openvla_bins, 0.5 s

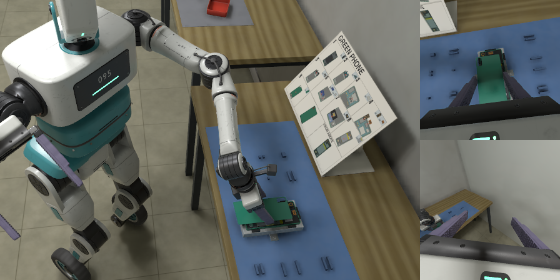R -300 122 758, 65 75 7, -69 63 -37, 128. L 164 201 1231, 42 52 74, 18 76 -63, 77. Base. Camera 1102, 9 -65 -75

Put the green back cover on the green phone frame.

128 128 128 128 128 128 255 136 133 129 128 128 128 148 128 128 128
